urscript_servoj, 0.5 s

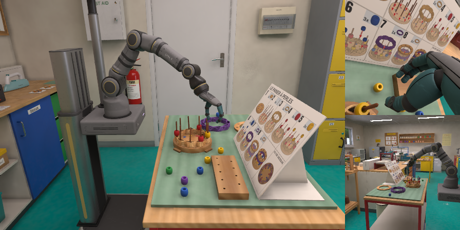R joints 7 29 -23 93 2 24 15, 542 -242 153, 0 0 -100, 76 -65 0, 36, tips 13 15 105, 20 64 106, 6 64 106. Torso joints 531. Base. Camera 438 -1157 495, -7 94 -33, 100 6 -3
servoj([0.1257, 0.5035, -0.3937, 1.6282, 0.0335, 0.4186, 0.2668])
rq_move(141)
set_thumb([0.013, 0.015, 0.105])
set_index([0.020, 0.064, 0.106])
set_middle([0.006, 0.064, 0.106])
set_torso([0.531])
set_base([0.000, 0.000, 0.0000])

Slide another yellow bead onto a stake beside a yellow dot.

servoj([-0.1175, 0.7120, -0.6952, 1.4361, -0.0250, 0.6337, 0.8158])
rq_move(140)
